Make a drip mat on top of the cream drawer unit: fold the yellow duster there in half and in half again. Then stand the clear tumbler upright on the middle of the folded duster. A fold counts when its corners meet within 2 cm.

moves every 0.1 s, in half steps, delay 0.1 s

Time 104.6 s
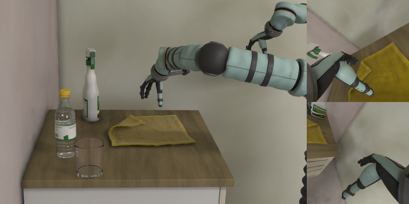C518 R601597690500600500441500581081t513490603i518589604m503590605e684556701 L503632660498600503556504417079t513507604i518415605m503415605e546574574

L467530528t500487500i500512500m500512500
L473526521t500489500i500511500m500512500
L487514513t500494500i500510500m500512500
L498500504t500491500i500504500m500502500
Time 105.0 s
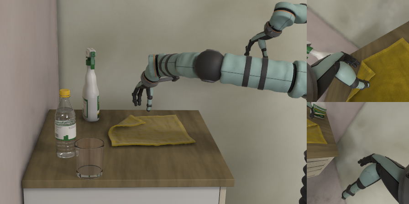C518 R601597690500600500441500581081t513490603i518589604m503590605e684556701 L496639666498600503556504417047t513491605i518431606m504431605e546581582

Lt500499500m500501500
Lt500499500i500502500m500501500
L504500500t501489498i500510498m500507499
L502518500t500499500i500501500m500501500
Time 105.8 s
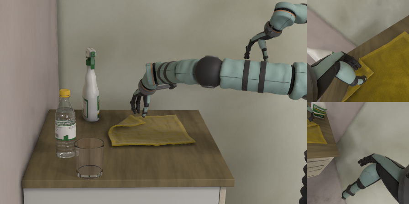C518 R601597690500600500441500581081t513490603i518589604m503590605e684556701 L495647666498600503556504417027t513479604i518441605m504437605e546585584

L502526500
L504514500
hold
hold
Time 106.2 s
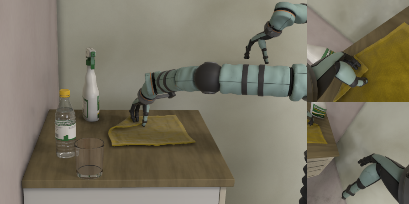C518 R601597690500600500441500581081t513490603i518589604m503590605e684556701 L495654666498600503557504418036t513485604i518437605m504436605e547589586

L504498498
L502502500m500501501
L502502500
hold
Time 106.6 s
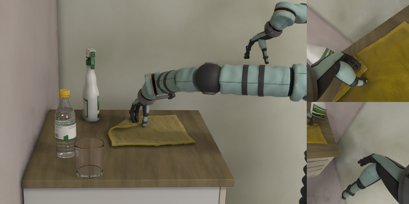C518 R601597690500600500441500581081t513490603i518589604m503590605e684556701 L494654666498600503557504418036t513485605i518437605m504437605e547590586

Li500500501
hold
Lt500497500i500502500m500504500
L504498498t500495500i500506500m500506500
L504494498t500495500i500506500
Lt500495500i500506500m500506500
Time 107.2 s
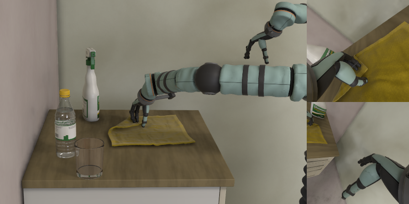C518 R601597690500600500441500581081t513490603i518589604m503590605e684556701 L494654666497600504557504418032t513483605i518439606m504439606e547590586

Lt500495500i500506500m500506500
Lt500495500i500506500m500506500
Lt500495500i500506500m500506500
Lt500495500i500507500m500506500
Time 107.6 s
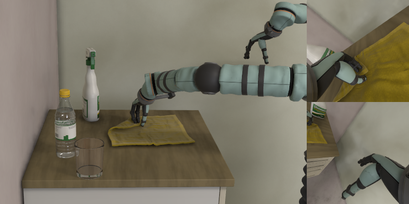C518 R601597690500600500441500581081t513490603i518589604m503590605e684556701 L494654666498600503557504418017t513477605i518447606m504447606e547589586

Lt500495500i500507500m500506500
Lt500495499i500507499m500506499
Lt500494500i500508499m500507500
Li500507499
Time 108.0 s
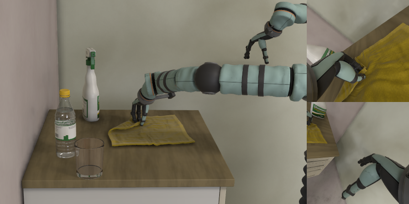C518 R601597690500600500441500581081t513490603i518589604m503590605e684556701 L494654666498600503557504418007t513473605i518453606m504453606e547589586

Lt500494499i500507498m500506499
Lt500491499m500507499
Lt501485495i499509496m500506497
Lt503473488i497517492m501509494
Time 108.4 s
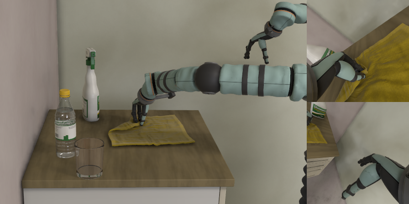C518 R601597690500600500441500581081t513490603i518589604m503590605e684556701 L494654666498600503557504418002t513472606i519457606m503458607e547589586

L506496500t504464481i496523488m501513492
L508484502500496500500
L512470505500492500500e500476508
L519460509500486500500i496522488e501464512
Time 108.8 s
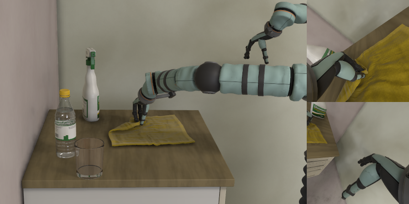C518 R601597690500600500441500581081t513490603i518589604m503590605e684556701 L495653666498600503558504418000t513470605i518458605m504459606e546588586

L525454513500478500500
L529458516500474498500
L529464516498474498500
L529470516498472498500
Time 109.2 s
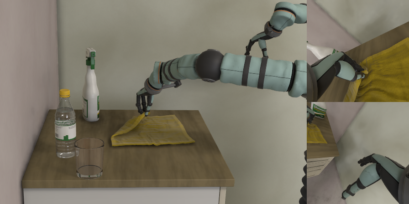C518 R601597690500600500441500581081t513490603i518589604m503590605e684556701 L499645669498600503569504428000t512470605i518459605m504459606e547579587

L529476516500474500500
L519484511500484500500
L508492504500494500500
hold
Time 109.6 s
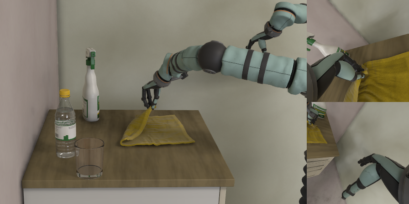C518 R601597690500600500441500581081t513490603i518589604m503590605e684556701 L504640673498600502581503441000t512470605i519459605m504459606e549575590

hold
hold
L516490507500486500500
L529486518500470498500
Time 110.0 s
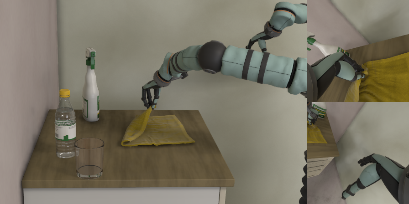C518 R601597690500600500441500581081t513490603i518589604m503590605e684556701 L504640673498600502582503443000t512470605i519459605m504459606e549575590

L535486522500466498500
L535488522498466500500
L533492522498466500500
L533498520500466500500
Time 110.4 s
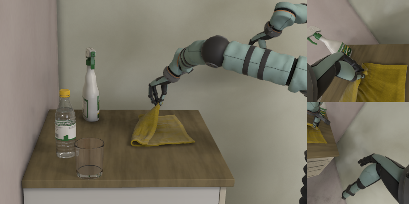C518 R601597690500600500441500581081t513490603i518589604m503590605e684556701 L511638678499600501594502465000t512470605i519459605m504459606e552572598

L533502520500466500500
L533508520500466500500e529508559
L533514520498466500500e535512560
L535518522498466498500
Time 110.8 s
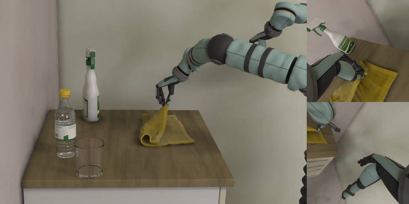C518 R601597690500600500441500581081t513490603i518589604m503590605e684556701 L518640682499600501600501491000t511470605i519459605m504459606e557572608

L533530520500466498500
L531538518500468500500
L525540515500474500500
L517536509500484500500i496522488
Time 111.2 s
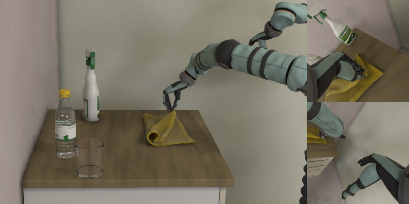C518 R601597690500600500441500581081t513490603i518589604m503590605e684556701 L524648687500600500599500516000t511470605i519459605m504459606e565578620

L510520501500492500500
L506504498
hold
hold
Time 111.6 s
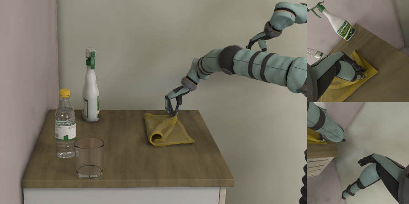C518 R601597690500600500441500581081t513490603i518589604m503590605e684556701 L526652688500600500598500522000t511470605i518460605m504459606e568584624

hold
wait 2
L500496496
hold
hold
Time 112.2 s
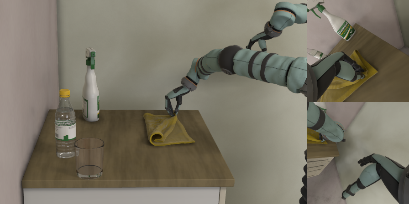C518 R601597690500600500441500581081t513490603i518589604m503590605e684556701 L525652688500600500598500521000t511470605i518460605m504459606e568584623

hold
L508496498t506468484i497518490m500510494
L512496499t504485494i499503498m499497498
L512494499t502506499i500486501m499485500
L510492499t502514500i500481501m499482500
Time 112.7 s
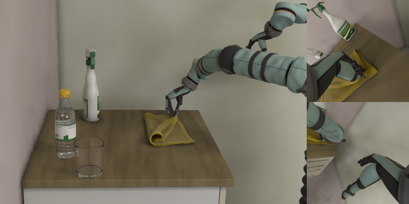C518 R601597690500600500441500581081t513490603i518589604m503590605e684556701 L527652688500600500598500521000t511469605i518457605m504456605e568583623

L508484500t502517500i499481499m500483499
L508472498t501511500m500491499
L505454488500504500500t500504500i500496500m500497500
L501440474500508500500
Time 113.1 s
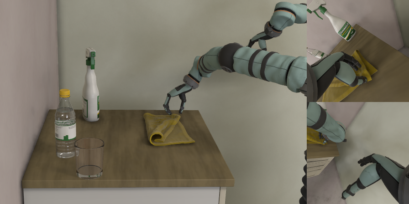C518 R601597690500600500441500581081t513490603i518589604m503590605e684556701 L528649688500600500598500521032t513483604i518439605m503438605e568581623

L498440454500512502500t500499500i500501500
L494452434500518502500
L491470416498524500500e455450410
L491486404498528500500e459462400
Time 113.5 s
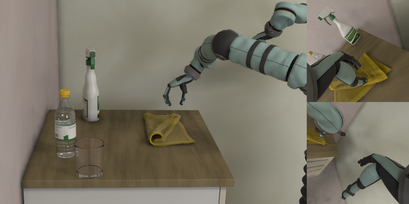C518 R601597690500600500441500581081t513490603i518589604m503590605e684556701 L527638679499600501599501512032t513483604i518438605m503438605e559568610

L491496400498530502500
L491494402500528502500
L493498400500528500500
L491498402498528500500
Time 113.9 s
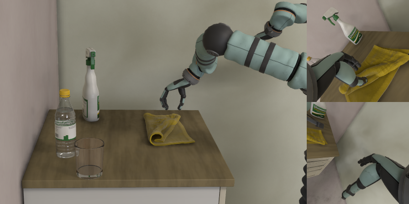C518 R601597690500600500441500581081t513490603i518589604m503590605e684556701 L523636655497600501599503487032t513483604i518438605m503438605e549561580

L491502410498528502500
L494508420500526502500
L495518436500518500500
L497524452500508500500
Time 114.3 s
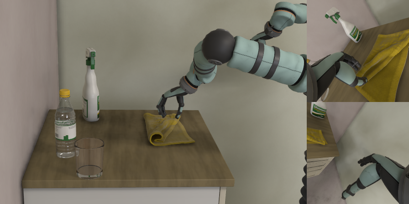C518 R601597690500600500441500581081t513490603i518589604m503590605e684556701 L521638638496600502595505469032t513483604i518438605m503438605e548562562

L501516474
hold
hold
hold
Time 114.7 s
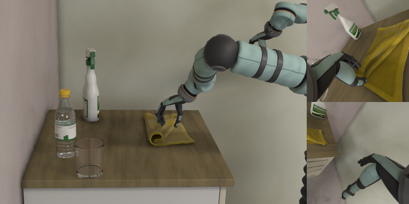C518 R601597690500600500441500581081t513490603i518589604m503590605e684556701 L520642632496600502594505465032t513483604i518438605m503438605e549564556

hold
hold
hold
hold
L504496502
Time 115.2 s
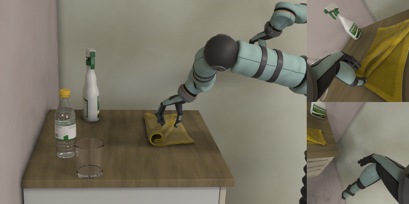C518 R601597690500600500441500581081t513490603i518589604m503590605e684556701 L520641632496600502594504466032t513483604i518438605m503438605e549564556

hold
hold
hold
L502518498
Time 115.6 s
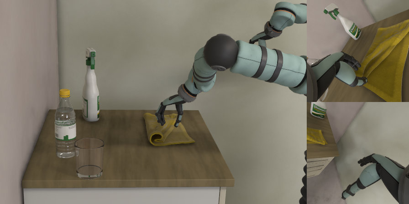C518 R601597690500600500441500581081t513490603i518589604m503590605e684556701 L520641632496600502594504466032t513483604i518438605m503438605e549564556

L502538500
L496542502
L488540505e493512526
L486530505
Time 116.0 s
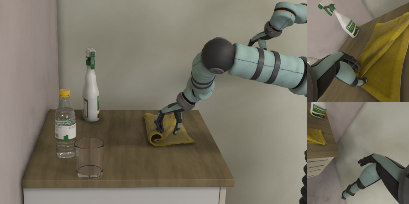C518 R601597690500600500441500581081t513490603i518589604m503590605e684556701 L519650632496600502594504466032t513483604i518438605m503438605e548567559

L486518505
L492506504
hold
Lm500497501
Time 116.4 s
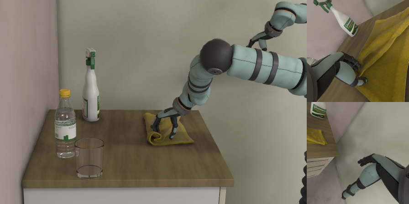C518 R601597690500600500441500581081t513490603i518589604m503590605e684556701 L517653634496600502594505466031t513483604i517439605m503441604e547568562

Li500499501
Lm500496502
L504486500
L508460500i501498500m500496502
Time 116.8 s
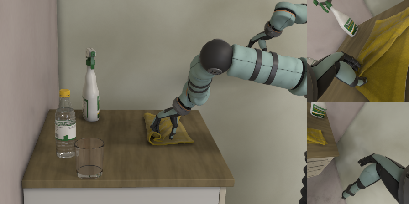C518 R601597690500600500441500581081t513490603i518589604m503590605e684557701 L516653634496600502594505466031t513483604i517439606m503439605e547569563

L522454505i501499500
L541468512m500500499
L539484512i500501500m500502499
L520492507
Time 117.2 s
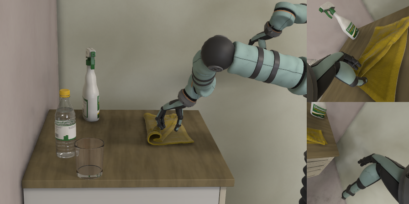C518 R601597690500600500441500581081t513490603i518589604m503590605e684556701 L523646635496600502594505466033t513483604i518438606m503437605e548565561

hold
hold
L502500500
L502514504500502500500
